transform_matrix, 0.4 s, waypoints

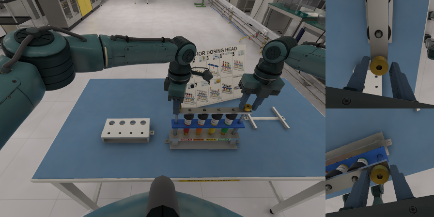R 513 -310 226, 0 1 -100, -11 -99 -1, 35. L 510 -53 225, 1 -1 -100, -97 24 -1, 35. Base. Head 0 45. Camera 111 0 611, 71 0 -70, 0 -100 0
right matrix: 0.994 -0.110 0.005 0.513 -0.110 -0.994 0.008 -0.310 0.004 -0.009 -1.000 0.226; gripper: 0.035
left matrix: -0.239 -0.971 0.005 0.510 -0.971 0.239 -0.011 -0.053 0.009 -0.008 -1.000 0.225; gripper: 0.035
base: 0.000 0.000 0.000
head: -0.001 0.778

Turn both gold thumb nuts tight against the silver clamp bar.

right matrix: 0.921 0.390 0.000 0.513 0.390 -0.921 0.006 -0.310 0.002 -0.005 -1.000 0.226; gripper: 0.000
left matrix: 0.267 -0.964 0.008 0.510 -0.964 -0.267 -0.008 -0.053 0.010 -0.005 -1.000 0.226; gripper: 0.000
